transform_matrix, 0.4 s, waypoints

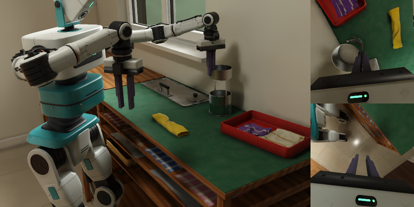R 402 -162 262, 0 0 -100, 100 1 0, 29. L 527 451 216, 0 1 -100, -75 -67 0, 3. Base. Camera 1006 -1166 702, -41 84 -35, 91 42 -5
right matrix: -0.007 1.000 -0.005 0.402 1.000 0.007 -0.003 -0.162 -0.003 -0.005 -1.000 0.262; gripper: 0.029
left matrix: 0.666 -0.746 -0.001 0.527 -0.746 -0.666 0.008 0.451 -0.007 -0.005 -1.000 0.216; gripper: 0.003
base: 0.000 0.000 0.000

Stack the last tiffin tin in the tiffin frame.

left matrix: 0.666 -0.746 0.000 0.527 -0.746 -0.666 0.008 0.452 -0.006 -0.006 -1.000 0.181; gripper: 0.000
